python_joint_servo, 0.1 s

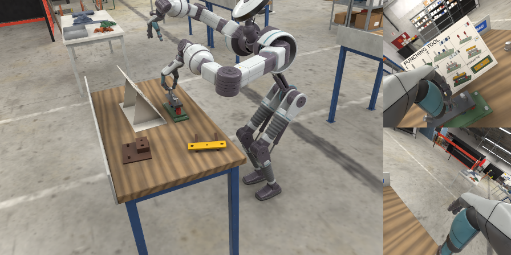R joints 170 75 -115 116 -107 115 -81, 592 -517 334, 1 1 -100, 31 -95 -1, 119, tips 21 -14 152, 30 130 154, 6 130 155. L joints 121 31 -82 121 57 -96 86, 656 -29 156, 0 0 -100, -100 0 0, 12, tips 22 -42 152, 34 -76 154, 9 -75 154. Torso joints 395. Base. Camera 1108 1621 894, -27 -81 -52, -93 36 -8
right.servo_j([2.962, 1.311, -2.000, 2.017, -1.861, 2.015, -1.417])
right.gripper.move(0.119)
right.move_thumb(0.021, -0.014, 0.152)
right.move_index(0.030, 0.130, 0.154)
right.move_middle(0.006, 0.130, 0.155)
left.servo_j([2.107, 0.548, -1.434, 2.119, 1.001, -1.668, 1.499])
left.gripper.move(0.012)
left.move_thumb(0.022, -0.042, 0.152)
left.move_index(0.034, -0.076, 0.154)
left.move_middle(0.009, -0.075, 0.154)
torso.move(0.395)
base.move(0.000, 0.000, 0.000)

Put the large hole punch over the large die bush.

left.servo_j([2.102, 0.548, -1.436, 2.119, 0.995, -1.666, 1.500])
left.gripper.move(0.000)
left.move_thumb(0.026, -0.071, 0.140)
left.move_index(0.031, -0.059, 0.148)
left.move_middle(0.008, -0.060, 0.147)
